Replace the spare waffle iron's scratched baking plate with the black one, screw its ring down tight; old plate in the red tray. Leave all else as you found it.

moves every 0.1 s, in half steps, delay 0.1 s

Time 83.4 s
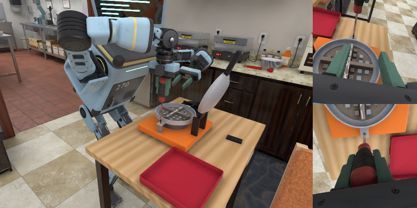C525 R510575432499600499587500451029e438517406 L531579469441539430423500564050e579560583

R500510500500496500500e506522485
R500510500500472500500e510534480
R501510498499444502500e510538478
R501508498500416500500e507534481
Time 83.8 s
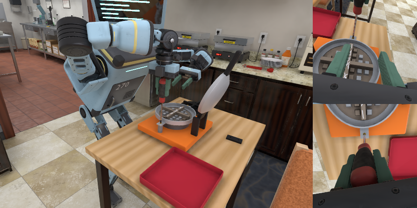C525 R510576432500600498593500464029e439522402 L531579469441539430423500564050e579559583

R501508498500398500500e506530485
R500508500498388499500e505528487
R502508501498386499500e504524489
R502508501500386500500e506524490
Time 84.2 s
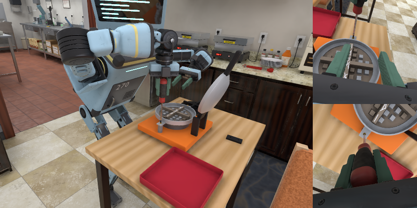C525 R510576432501600498592500539029e440528400 L531579469441539430423500564050e579560583

R502508501500386500500e506526490
R500508500500386500500e504528489
R500508500498386499500e506528490
R500508500498386499500e506528490
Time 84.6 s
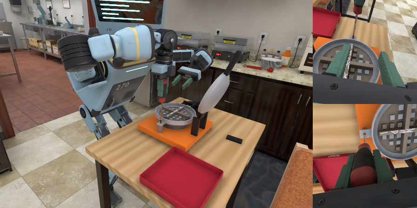C525 R511576433502600499532500595029e441533397 L531579469441539430423500564050e579560583

R500508500500386500500e507524492
R500508500500386500500e507522494
R500508500500388500500e508522495
R500508500498388499500e510522495 L500500500
